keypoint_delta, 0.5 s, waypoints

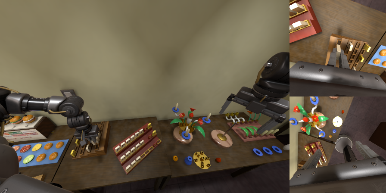R 372 306 239, 0 100 0, 65 0 -76, 110. L -322 592 302, 0 100 1, -99 1 -16, 10. Camera 773, 0 62 78, 100 0 0

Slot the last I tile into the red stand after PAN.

R500500500 L617491488516499488481499511
